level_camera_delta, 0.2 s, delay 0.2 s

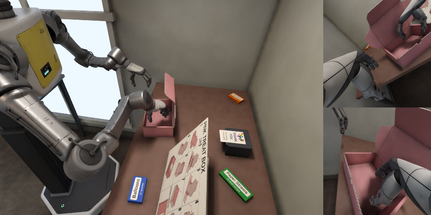R -39 694 738, -7 99 12, 78 -2 63, 67, tips 12 10 134, 25 92 135, 7 92 135, -11 93 131. L -139 652 987, 14 99 -2, -98 14 14, 77, tips 11 -4 134, 25 -98 136, 7 -98 135, -11 -98 132. Base. Camera 1551, -1 65 76, 100 1 0

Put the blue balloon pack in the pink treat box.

R467455439499517502510t499495500i500505500m500505500r500505500 L500500501t500499500i500501500m500500500r500501500 B500500500
